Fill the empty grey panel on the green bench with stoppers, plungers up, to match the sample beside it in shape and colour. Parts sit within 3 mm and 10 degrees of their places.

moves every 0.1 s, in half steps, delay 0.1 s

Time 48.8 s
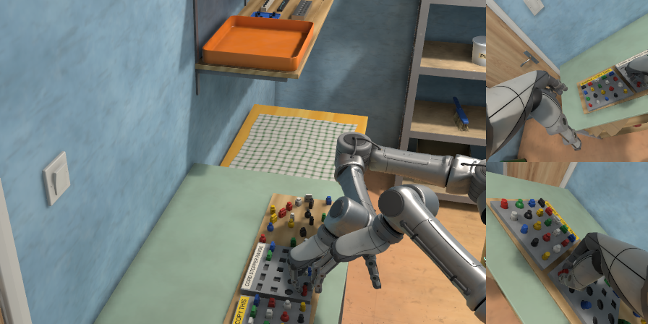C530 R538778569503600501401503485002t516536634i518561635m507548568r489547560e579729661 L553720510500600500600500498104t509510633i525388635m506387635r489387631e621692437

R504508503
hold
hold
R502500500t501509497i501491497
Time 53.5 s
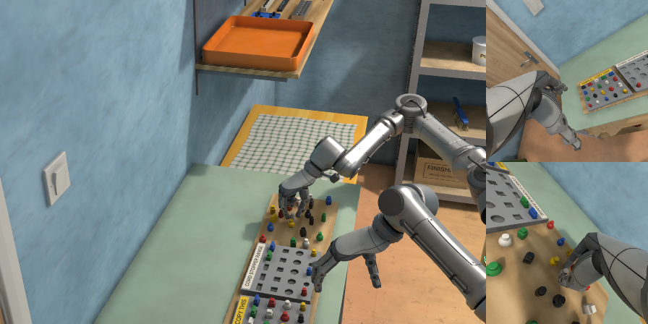C530 R536781658501600499401501483005t516534634i517564636m507547580r489544571e633722716 L553720510500600500600500498104t509510633i525388635m506387635r489387631e621692437

Rt499500500i500498499
R502490500t500504499i501494498r500500499
R502480500t501509497i502491496m500500497r500500497
R502458500t501512496i502489496
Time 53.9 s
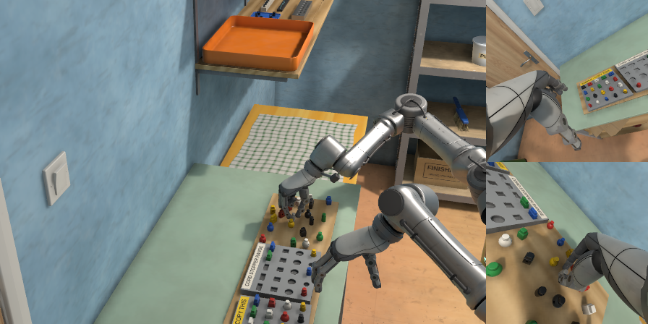C530 R536780658501600499401501483004t516534634i517561636m507547580r489544571e633721716 L553720510500600500600500498104t509510633i525388635m506387635r489387631e621692437

R501442496t501511497m500500496r500500497
R503446480t501511497m500500497r500500497e491474492
R505462460500498500500t501511497m500500497r500500497e478486488
R505480422t501511497m500500497r500500497e455504480
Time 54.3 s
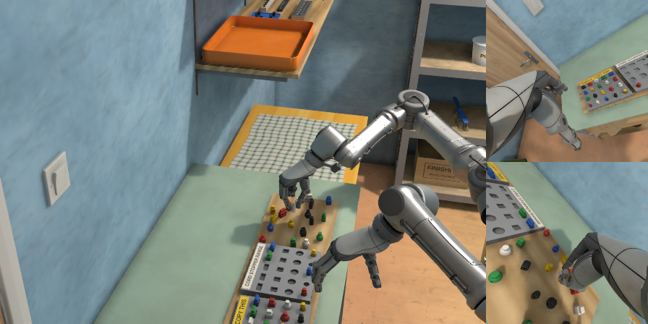C530 R536771657501600499401501483002t516535634i518561635m507547576r489544567e633718715 L553720510500600500600500498104t509510633i525388635m506387635r489387631e621692437

R506492388e430514468
R508498367t501511497m500500497r500501497
R510498366502498500500
R510498366t501511497m500500497r500501497
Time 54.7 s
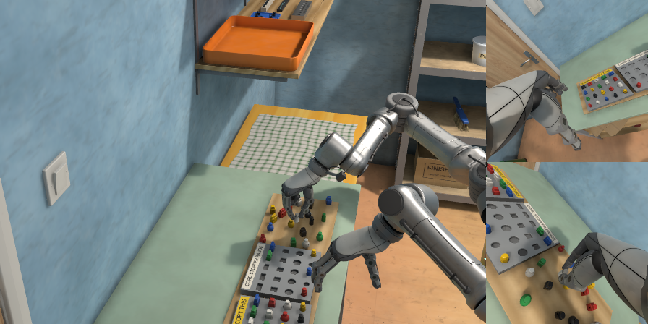C530 R537769632501600499402501482002t516536634i518561635m507547572r489544563e616720707 L553720510500600500600500498104t509510633i525388635m506387635r489387631e621692437

R510500366500498500500
R510500368t501511497m500501497r500501498e410512420
R510502368498498502500e415510413
R509504370e419508402
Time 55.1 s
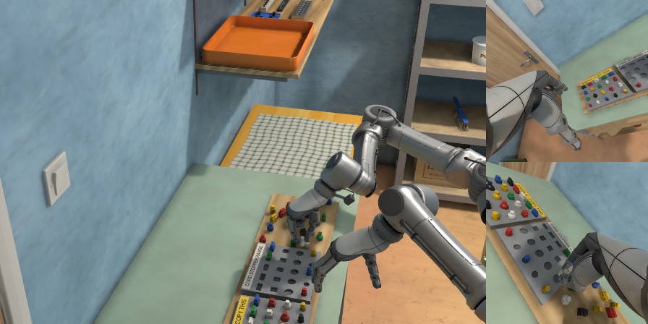C530 R539769605501600500402501481002t516536634i518561635m507548569r489545561e597723690 L553720510500600500600500498104t509510633i525388635m506387635r489387631e621692437

R509506374500498500500e425512401
R508504404500498500500
R506506440
R504520476
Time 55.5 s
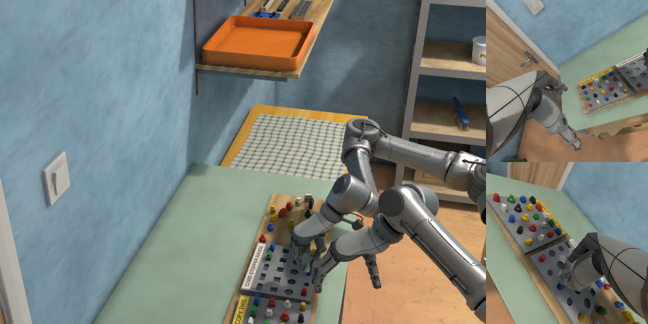C530 R540771581501600500402501480003t516536634i518561635m507548568r489546560e585725674 L552720510500600500600500498104t509510633i525388635m506387635r489387631e621692437

R503532494
R502526502
hold
hold
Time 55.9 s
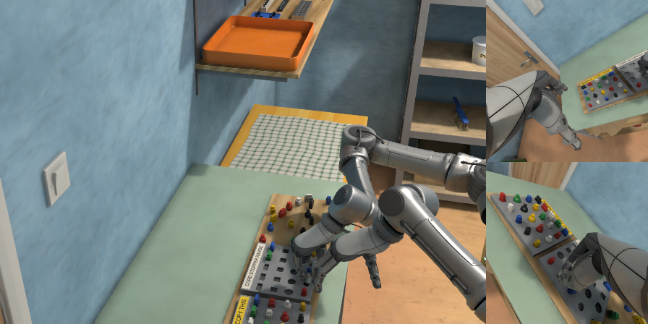C530 R540776579501600500402500480003t516536634i518561635m507548568r489546560e584728673 L553720510500600500600500498104t509510633i525388635m506387635r489387631e621692437

hold
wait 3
R501500504
hold
hold
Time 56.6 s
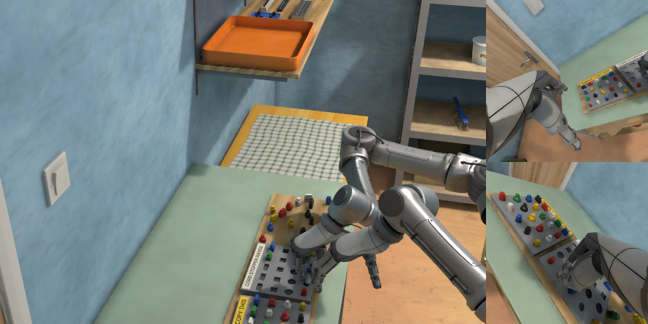C530 R540776580500600499402500480003t516536634i518561635m507548568r489546560e585728673 L553720510500600500600500498104t509510633i525388635m506387635r489387631e621692437

hold
R502500500500500498500
R500502500499500492500
R498506500499500492500
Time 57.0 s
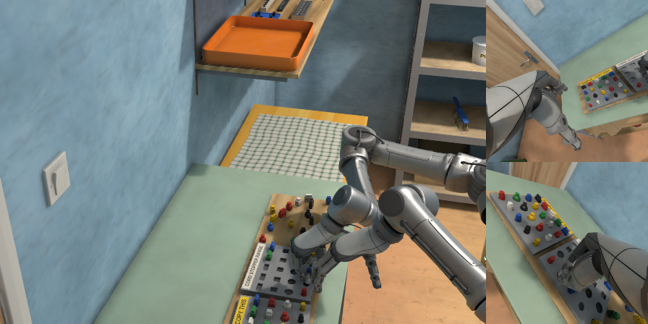C530 R540776580503600499402503480003t516536634i518561635m507548568r489546560e585728673 L553720510500600500600500498104t509510633i525388635m506387635r489387631e621692437

R498508502
R502510502
R502510502500500500500
R502508502
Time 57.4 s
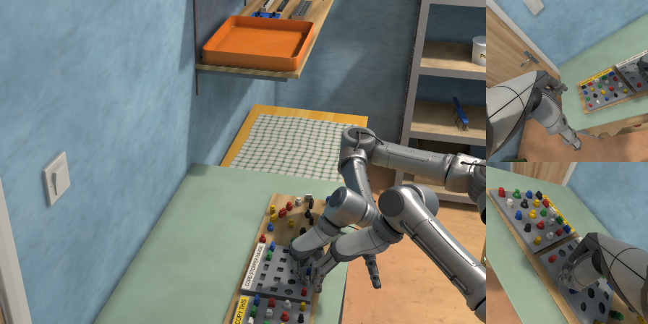C530 R540778580505600499402504480002t516536634i518561635m507548568r489546560e584729673 L553720510500600500600500498104t509510633i525388635m506387635r489387631e621692437

hold
hold
hold
R502498500t501507498i500493498r500501500
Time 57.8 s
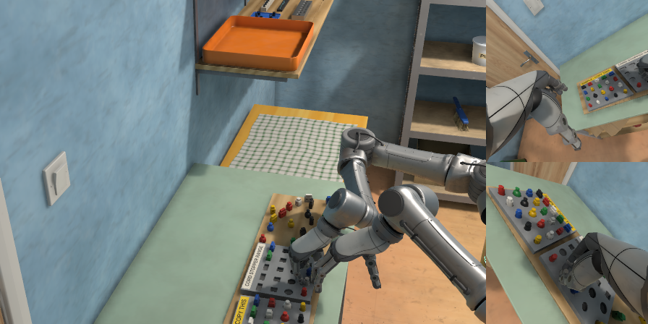C530 R540779580505600499402505480003t516536634i518561635m507548568r489546560e584730673 L553720510500600500600500498104t509510633i525388635m506387635r489387631e621692437

R502500500t500502500i500498500r500501500
Rt500499500i501500500r500499500
Ri501500500r500499500
Rt500499499i500501499
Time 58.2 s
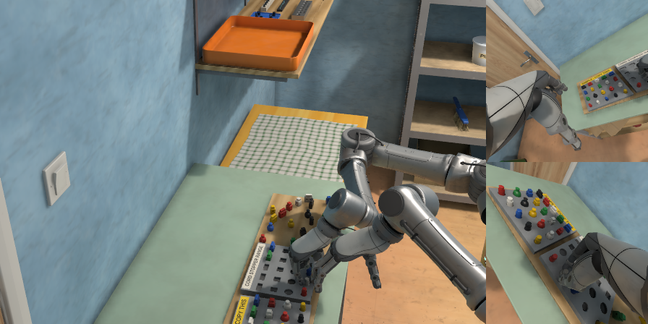C530 R540779580505600499402505480005t516534634i518562636m507548568r489545560e584730673 L553720510500600500600500498104t509510633i525388635m506387635r489387631e621692437

Rt500499500
R502496502t499496500i499504500
R502490502t499493500i499510500m500499505r500499504
R502470500i499509500r500499506
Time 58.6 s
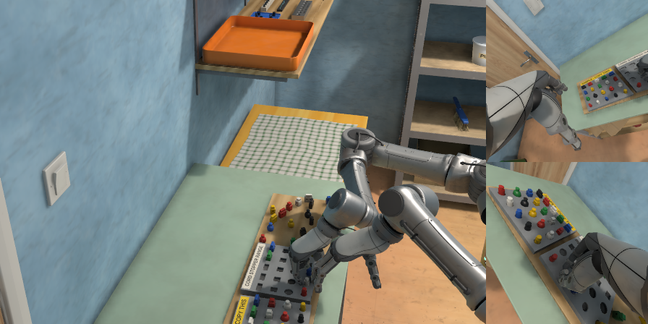C530 R540779580505600499402505480011t515530634i517567635m507548569r489545561e584730673 L553720510500600500600500498104t509510633i525388635m506387635r489387631e621692437

R503452505t499498500m500498505r500499506e502464498
R505452521500502500500m499500506r500499506
R509464546500504500500r500499505
R515480582500508500500t500501500m500501505
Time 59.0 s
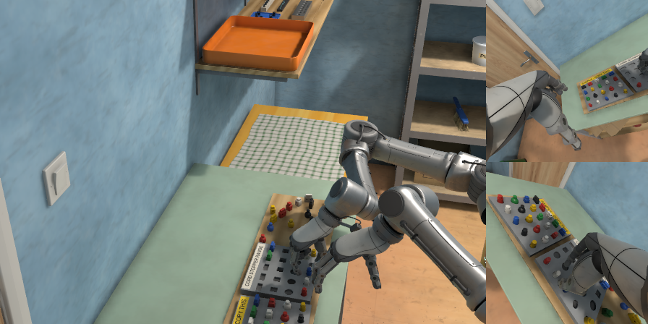C530 R540770584505600499402505481016t515528634i517573635m507547577r489543569e587723676 L553720510500600500600500498104t509510633i525388635m506387635r489387631e621692437

R518494610500512502500r500500502
R520500625500514502500m500500502
R522500627502514502500e579490586
R522500625502514502500m500500501e586486581
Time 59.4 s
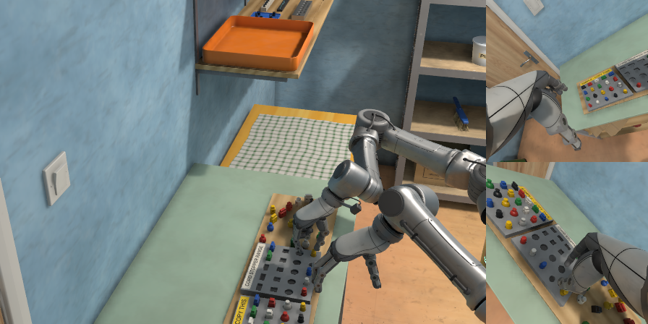C530 R544770608503600499401503490015t515528634i517573635m507547579r489543571e602722695 L553720510500600500600500498104t509510633i525388635m506387635r489387631e621692437

R520500623502514500500m500500501e591488578
R520506625500514500500e596486568
R520508625502514502500
R520516625502514502500
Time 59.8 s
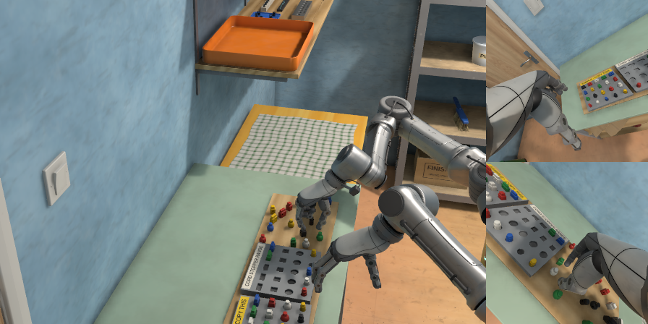C530 R548771635501600499400501500015t515528634i517573635m507547580r489543571e622719711 L553720510500600500600500498104t509510633i525388635m506387635r489387631e621692437

R519520617502512500500
R516520590500510500500
R509514554500506502500
R504508523
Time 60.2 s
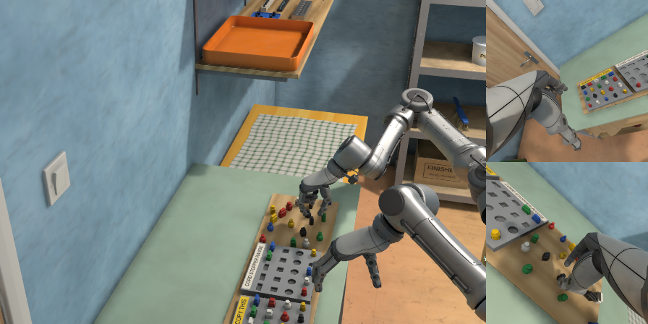C530 R551775653501600499400501507015t515528634i517573635m507547580r489543571e636718717 L553720510500600500600500498104t509510633i525388635m506387635r489387631e621692437

R503502505502502500500
hold
hold
hold
